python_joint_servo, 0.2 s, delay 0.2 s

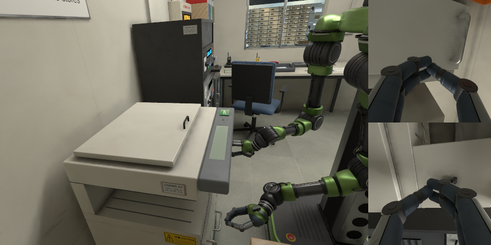R joints -44 -12 110 -29 -64 43, 517 10 713, 99 9 -9, 9 1 100, 0, tips 0 -4 144, 12 4 146, -12 4 146. L joints 1 -20 90 -92 -59 12, 477 369 602, 92 35 -19, -35 94 -1, 0, tips 0 4 144, 12 -5 146, -12 -4 146. Torso joints 422. Camera 472 923 1323, 25 -86 -44, -97 -25 -7
right.servo_j([-0.761, -0.202, 1.925, -0.510, -1.117, 0.753])
right.gripper.move(0.000)
right.move_thumb(0.000, -0.004, 0.144)
right.move_index(0.012, 0.004, 0.146)
right.move_middle(-0.012, 0.004, 0.146)
left.servo_j([0.021, -0.347, 1.565, -1.606, -1.028, 0.204])
left.gripper.move(0.000)
left.move_thumb(0.000, 0.004, 0.144)
left.move_index(0.012, -0.005, 0.146)
left.move_middle(-0.012, -0.004, 0.146)
torso.move(0.422)

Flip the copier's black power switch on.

right.servo_j([-0.717, -0.162, 1.899, -0.481, -1.108, 0.703])
right.move_thumb(0.000, -0.002, 0.144)
right.move_index(0.012, 0.002, 0.145)
right.move_middle(-0.012, 0.003, 0.146)
left.servo_j([0.023, -0.410, 1.677, -1.577, -1.025, 0.147])
left.gripper.move(0.063)
left.move_thumb(0.000, 0.051, 0.151)
left.move_index(0.012, -0.054, 0.151)
left.move_middle(-0.012, -0.052, 0.151)
